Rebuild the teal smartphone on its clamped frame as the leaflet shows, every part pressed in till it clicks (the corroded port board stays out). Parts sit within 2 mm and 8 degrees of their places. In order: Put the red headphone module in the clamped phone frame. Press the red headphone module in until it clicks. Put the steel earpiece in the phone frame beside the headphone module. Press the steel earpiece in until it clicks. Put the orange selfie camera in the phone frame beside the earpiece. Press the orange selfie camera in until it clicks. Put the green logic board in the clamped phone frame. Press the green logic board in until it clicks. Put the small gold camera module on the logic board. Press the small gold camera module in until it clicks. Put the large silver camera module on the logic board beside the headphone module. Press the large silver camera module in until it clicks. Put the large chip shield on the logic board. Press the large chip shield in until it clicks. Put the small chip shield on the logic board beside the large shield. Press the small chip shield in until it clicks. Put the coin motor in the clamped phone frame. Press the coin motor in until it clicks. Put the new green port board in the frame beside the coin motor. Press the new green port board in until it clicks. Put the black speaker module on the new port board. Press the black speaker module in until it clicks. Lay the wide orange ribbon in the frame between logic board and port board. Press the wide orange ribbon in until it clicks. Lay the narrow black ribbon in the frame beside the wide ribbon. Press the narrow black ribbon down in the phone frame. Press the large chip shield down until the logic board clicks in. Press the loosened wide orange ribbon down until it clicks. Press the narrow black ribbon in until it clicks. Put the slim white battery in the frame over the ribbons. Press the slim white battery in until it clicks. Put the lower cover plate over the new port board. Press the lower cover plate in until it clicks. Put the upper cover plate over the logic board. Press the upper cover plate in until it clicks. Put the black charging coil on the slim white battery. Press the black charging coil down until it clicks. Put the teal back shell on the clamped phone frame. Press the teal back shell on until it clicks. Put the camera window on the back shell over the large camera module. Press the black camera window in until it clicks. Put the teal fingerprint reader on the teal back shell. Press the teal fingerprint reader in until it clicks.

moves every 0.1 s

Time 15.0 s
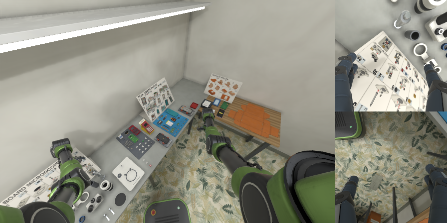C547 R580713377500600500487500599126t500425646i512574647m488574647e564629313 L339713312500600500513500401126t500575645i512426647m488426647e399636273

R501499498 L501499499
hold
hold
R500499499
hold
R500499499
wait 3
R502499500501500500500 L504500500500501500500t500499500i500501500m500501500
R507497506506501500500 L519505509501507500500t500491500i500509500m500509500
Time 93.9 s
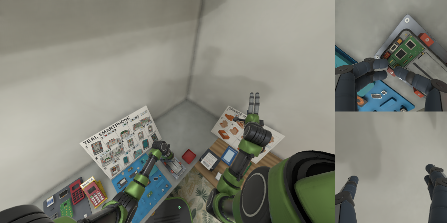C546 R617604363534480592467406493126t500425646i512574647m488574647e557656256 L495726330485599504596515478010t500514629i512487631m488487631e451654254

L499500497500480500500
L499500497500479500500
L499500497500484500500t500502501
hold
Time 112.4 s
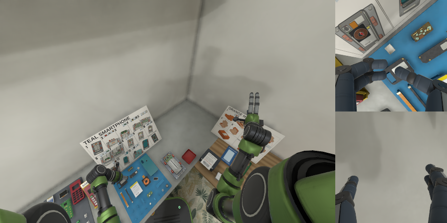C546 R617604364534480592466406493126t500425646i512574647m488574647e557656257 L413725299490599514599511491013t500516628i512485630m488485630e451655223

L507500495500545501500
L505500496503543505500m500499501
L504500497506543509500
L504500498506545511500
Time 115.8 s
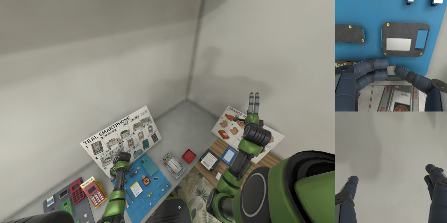C546 R617604364534480592466406493126t500425646i512574647m488574647e557656257 L412734306496600497422495437009t500514629i512488631m488488631e442656236

L500501499t500495500i500505500m500505500
Lt500495500i500505500m500501500
Lt500499500i500505500m500500499
Lt500498498i500500499m500503498
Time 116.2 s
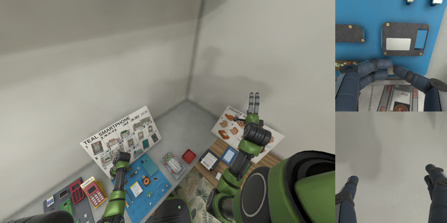C546 R617604364534480592466406493126t500425646i512574647m488574647e557656257 L412734306496600497422495437004t500512630i512494631m488488631e442656236

Lt500497498i500500499m500504498
L501500499
L501497499
L500494499
L500490499
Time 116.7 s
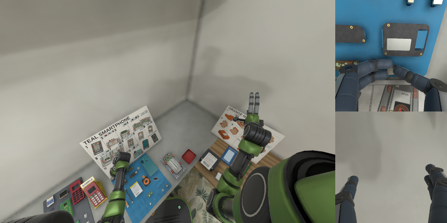C546 R617604363534480592466406493126t500425646i512574647m488574647e557656257 L412734306496600497422495437004t500512629i512493630m488488631e442656236

L500487499
L500487499
L500490499
hold
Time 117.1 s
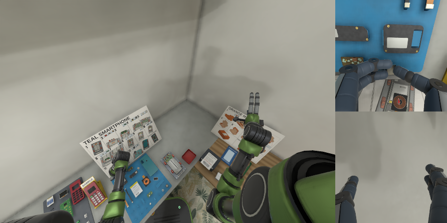C546 R617604363534480592466406493126t500425646i512574647m488574647e557656257 L412730305496600497422496437004t500512630i512493630m488488632e442656235

hold
hold
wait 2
L509486503500496500500
L520475507501491500500
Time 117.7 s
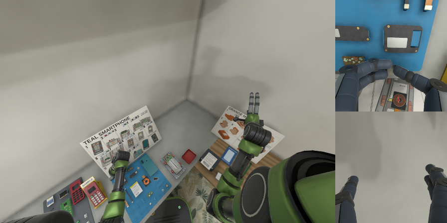C546 R617604363534480592466406493126t500425646i512574647m488574647e557656257 L413728306496600497423495437004t500512630i512493630m488488632e443656235

L539475513509486499500
L555485517517482497500
L565494519522477494500
L567497520522472491500
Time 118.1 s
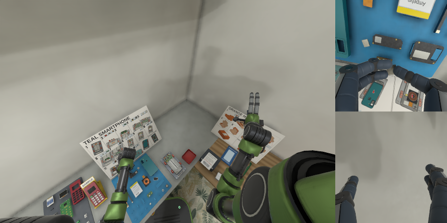C546 R617604363534480592466406493126t500425646i512574647m488574647e557656256 L429722312498599512437508423004t500512630i512493630m488488632e442656232

L565498520518467487500
L563498520514464485500
L560498520508463484500
L559499520502462484500
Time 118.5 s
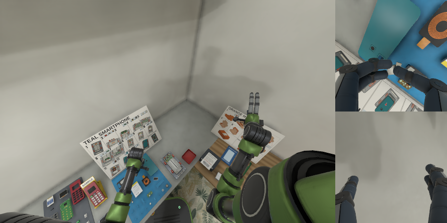C546 R617604363534480592466406493126t500425646i512574647m488574647e557656257 L451721319503595531474530408004t500512629i512493630m488488632e442656233

L559499521496462485500
L561500522490463486500
L564501524483465490500
L566501525478468493500
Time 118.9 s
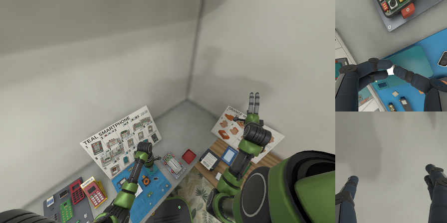C546 R617604363535480592466406493126t500425646i512574647m488574647e557656257 L472722326504597524519522404004t500512630i512493630m488488632e445655246

L569501527476471497500
L568502526477474500500
L559502521483478500500
L545503515491482500500
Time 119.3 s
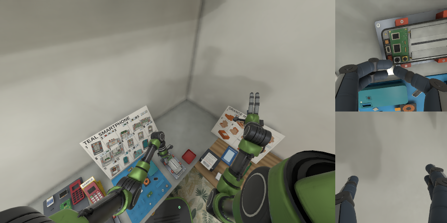C547 R617605363535481592467406493126t500425646i512574647m488574647e557656256 L494723334501600499549498413004t500512629i512493630m488488632e456648271

L526503508497488499500
hold
hold
hold
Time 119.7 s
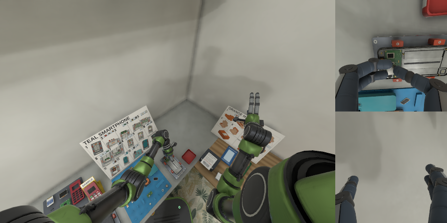C546 R617604363534480592467406493126t500425646i512574647m488574647e557656256 L501723336502600496557496418004t500512630i512493630m488488632e459645276

hold
hold
hold
L499503499t500498499m500505497
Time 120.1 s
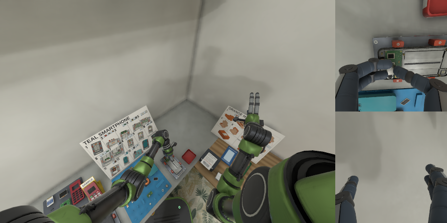C547 R617605363534480592467406493126t500425646i512574647m488574647e557656256 L501724336502600496557496418004t500512629i512493630m488488632e458645275

L499506499
L499508499
L499506500
L500504499
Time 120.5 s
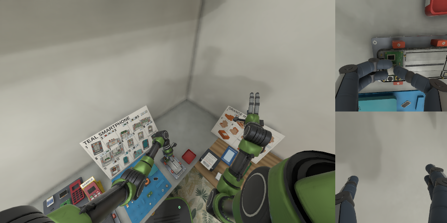C547 R617604363534480592467406493126t500425646i512574647m488574647e557656256 L501726336502600496557495418005t500513630i512493630m488488631e459645276

L500502500
hold
L499500499t500498499m500502500
Lt500500499i500498500m500498501
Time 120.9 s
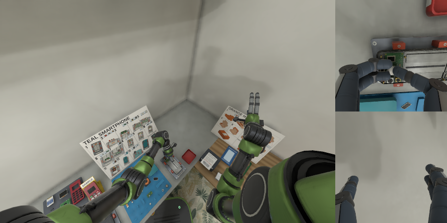C547 R617604363534480592467406493126t500425646i512574647m488574647e557656256 L501727337502600496557496418001t500511629i512493630m488492629e459645277

Lt500503500i500494500m500495501
Lt500505501i500492501m500493501
Lt500505501i500493501m500494501
hold
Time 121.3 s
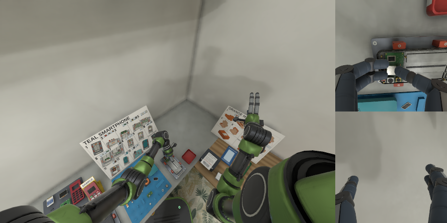C547 R617604363534480592467406493126t500425646i512574647m488574647e557656256 L501727337502600496557496418011t500515629i512487630m488487630e459645276

L499499499t500503500i500495501m500496500
L499495499i500495501
L499492499
L499492499i500498500
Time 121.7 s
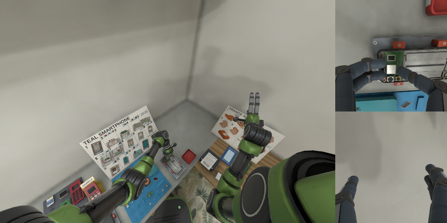C547 R617604363534480592467406493126t500425646i512574647m488574647e557656256 L501726337502600496557496418018t500518629i512482631m488483630e459645276

Li500501500
hold
hold
L497498501505500503500
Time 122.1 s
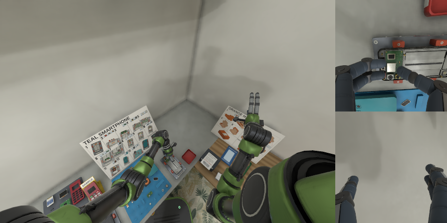C547 R617604363534480592467406493126t500425646i512574647m488574647e557656256 L501725337502600496558496418018t500518629i512483631m488483630e459645276

L494497503509500506500
L492498503513500509500
L491500503513499509500
L493504502510500507500
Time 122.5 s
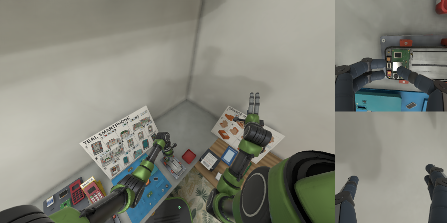C546 R617604363534480592467406493126t500425646i512574647m488574647e557656256 L498724338493599510557512419018t500518629i512483631m488483630e458648270

L496507501
L498506500502500501500
L499504499500499500500
L499501499500494500500
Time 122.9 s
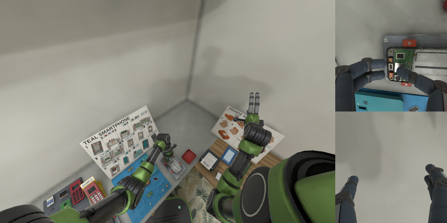C546 R617604363534480592467406493126t500425646i512574647m488574647e557656256 L498726339491599513558516420018t500518629i512483631m488483630e458648269

L498501499500489500500
L498501499500490500500
Lt500501501
L499503499
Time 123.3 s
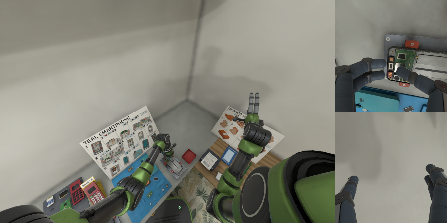C546 R617604363534480592467406493126t500425646i512574647m488574647e557656256 L497726339490599511565515426017t500518629i512483631m488483630e457649268

L499505499t500501502
L499507499
L499507500
L498507500t500503503
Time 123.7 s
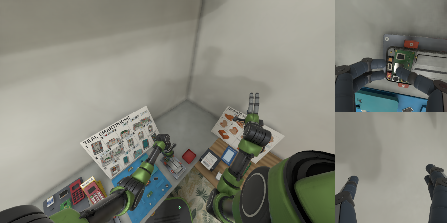C546 R617604364534480592467406492126t500425646i512574647m488574647e557656257 L498727339490599511565515426016t500516627i512483631m488483630e457649269

L498506501
Lt500504504
Lt500505505
hold
Lt500506506
L498500501
L498489501t500506506
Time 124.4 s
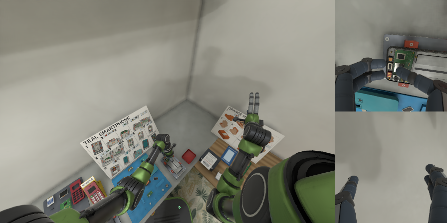C546 R617604364534480592467406492126t500425646i512574647m488574647e557656257 L497726339490599511565515426017t500517629i512483631m488483630e457649269

L492484498500499500500t500503503m500501500
L482485494499497499500
L467490487498495498500t500498498
L450496481497492496500t500498498
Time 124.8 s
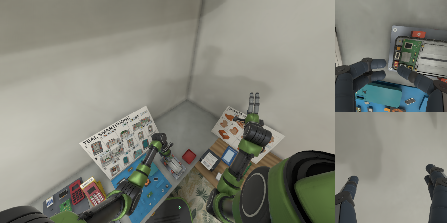C547 R617604363534481592467406493126t500425646i512574647m488574647e556656256 L490722336491599509568513428019t500519631i512483631m488483630e454650264

L439499477496490495500t500498498
L433500476496489495500
L433501476495490495500
L432501476495490495500
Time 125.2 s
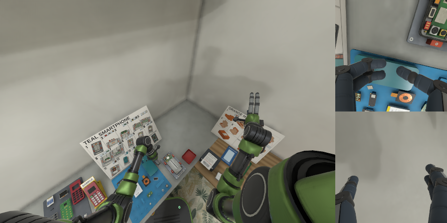C546 R617604363534480592466406493126t500425646i512574647m488574647e557656256 L468722329497600504577505436017t500518630i512483631m488484630e446654254

L432501476496489495500
L432501476498488496500
L441507478498490496500
L457517484497493497500
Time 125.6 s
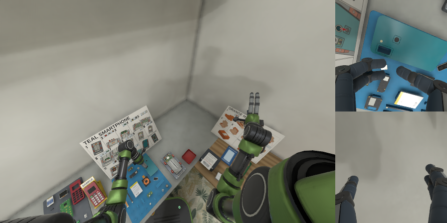C546 R617604363534480592466406492126t500425646i512574647m488574647e557656257 L447723321503600500584498446017t500518630i512483631m488484630e441655246

L474521490
L488515496498499500500
hold
hold
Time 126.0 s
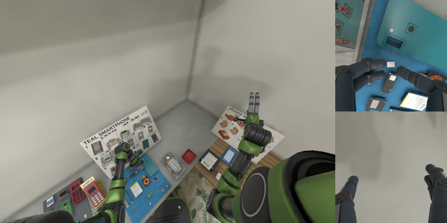C547 R617604363534480592466406493126t500425646i512574647m488574647e557656256 L442728320504600498585496448017t500518630i512483631m488484630e440655246

hold
hold
L499507499500501500500
L499514499
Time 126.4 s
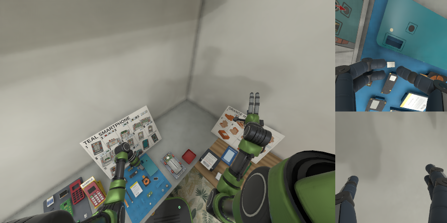C546 R617604363534480592466406493126t500425646i512574647m488574647e557656257 L442729320504600498585496447017t500518630i512483631m488484630e440655247

L499516499
L500513499
L500509499
L500506499
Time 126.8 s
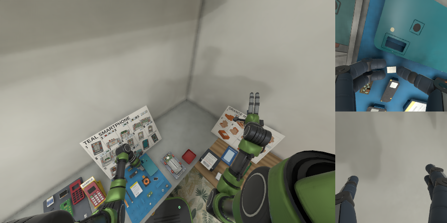C546 R617604363534480592466406493126t500425646i512574647m488574647e557656256 L442734319504600498585496447017t500518630i512483631m488484630e440655248

hold
hold
Lt500496500i500504500m500504500
Lt500495500i500505500
Lt500495500i500505500m500505500
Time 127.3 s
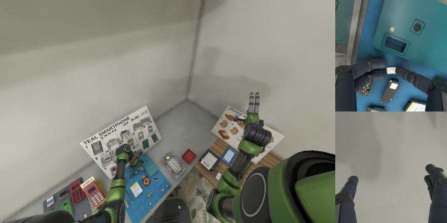C546 R617604363534480592466406493126t500425646i512574647m488574647e557656257 L442734320504600498585496447012t500515629i512486631m488486630e440655248

Lt500495500i500505500m500505500
Lt500495500i500505500m500505500
Lt500495500i500505500m500499500
Lt500500499i500505500
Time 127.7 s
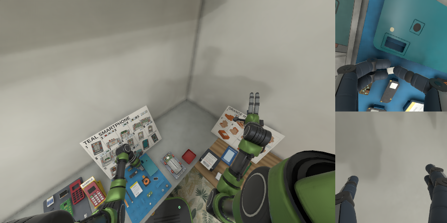C546 R617604363534480592467406493126t500425646i512574647m488574647e557656257 L442734320504600498585496447005t500512630i512491631m488488631e440655248

Lt500498499i500500499m500502499
Lt500498498i500500499m500505498
Lt500497499m500504499
hold
L500499499
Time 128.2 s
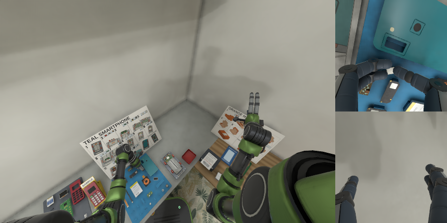C546 R617604363534480592466406493126t500425646i512574647m488574647e557656257 L442734320504600498585496447005t500512630i512493630m488487631e440655248

L500497499
L499493499
L499490499
L500487499
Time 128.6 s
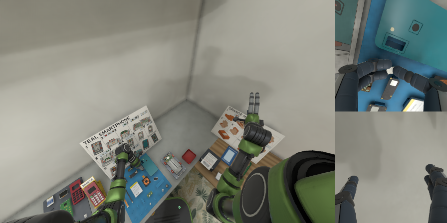C546 R617604363534480592466406493126t500425646i512574647m488574647e557656256 L442732319504600498585496447004t500511630i512493630m488487632e440655248

L500487499
L500490499
hold
hold
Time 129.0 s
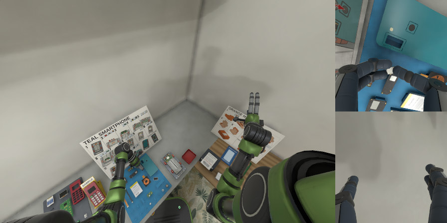C546 R617604363534480592466406493126t500425646i512574647m488574647e557656256 L442729320504600498585496447004t500511630i512493630m488487632e440655247

hold
L508486502502501500500
L519475505503502501500
L540476512501506500500
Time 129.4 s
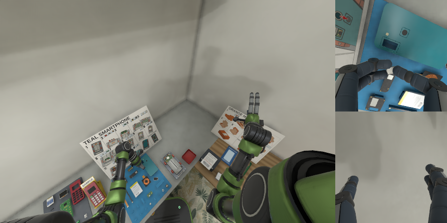C546 R617604363534480592466406493126t500425646i512574647m488574647e557656256 L446724321503600500584497446004t500511630i512493630m488487632e441656246

L558486519498511500500
L571495525497515499500
L576499526498515500500
L578500525499515499500
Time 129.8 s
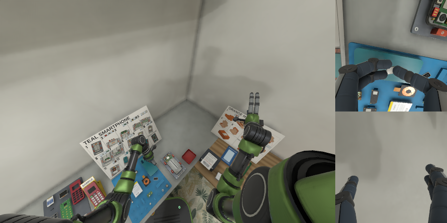C547 R617604363535481592466406493126t500425646i512574647m488574647e557656256 L469722329502600497574496433004t500511630i512493630m488487632e444654256

L578499525500514499500
L578499524501514499500
L576499524501513499500
L564501520501511499500
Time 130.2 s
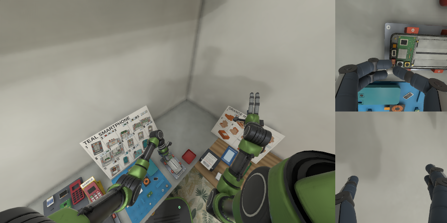C546 R617604363535480592467406493126t500425646i512574647m488574647e557656256 L495722337502600496563496422004t500511630i512493630m488487632e454648271

L548503516500509499500
L527503509
L512501503
hold
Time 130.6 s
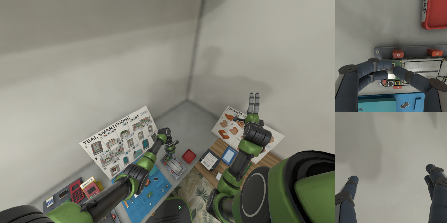C547 R617605363535481592467406493126t500425646i512574647m488574647e556656256 L505723340502600496558496418004t500511630i512493630m488487632e461642280

hold
hold
hold
L500503500
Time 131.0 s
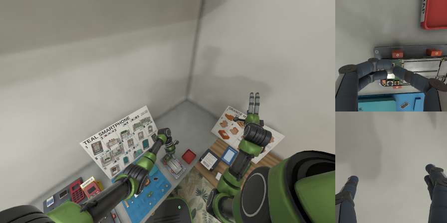C547 R617604363534480592467406493126t500425646i512574647m488574647e557656256 L505723340502600496558495418004t500511630i512493630m488487632e462642281

L499507500
L499508500
L499506499
L499504499m500505497
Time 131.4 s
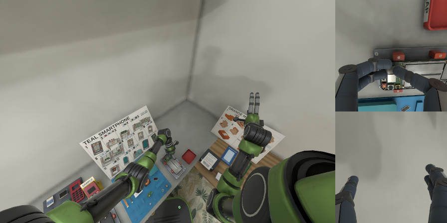C547 R617604363534480592467406493126t500425646i512574647m488574647e557656256 L505726340502600496558495418004t500511630i512493630m488487632e462641282

hold
L499501499
Lt500498499m500503498
Lt500499499m500501500
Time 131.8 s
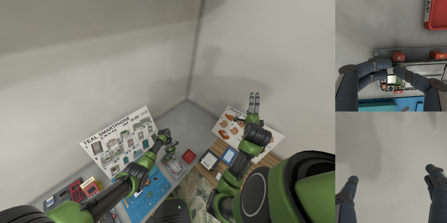C547 R617604363534480592467406493126t500425646i512574647m488574647e557656256 L505727340502600496558495418004t500512630i512493630m488488631e462641282

Lt500501500i500499500m500499501
Lt500502500i500497500m500497501
Lt500504500i500496500m500495501
Lt500504500i500495500m500494501
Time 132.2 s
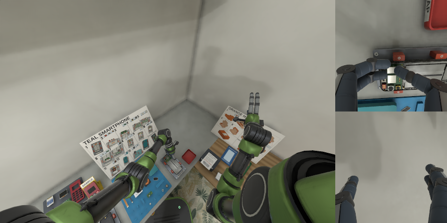C547 R617604363534480592467406493126t500425646i512574647m488574647e557656256 L505727340502600496558496418010t500515630i512490630m488486631e462641282

Lm500494501
Lt500502500m500495501
L499499499t500502500i500496500m500494501
L499495499i500496500
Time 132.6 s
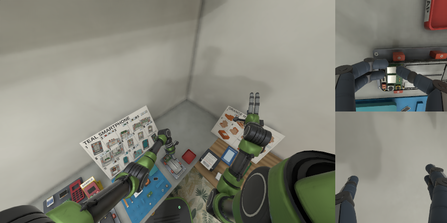C547 R617604363534480592467406493126t500425646i512574647m488574647e557656256 L505726340502600496558496418017t500518630i512486630m488481631e462641282

L499492499t500501499m500496500
L499492499m500500499
Lm500504499
Li500499501
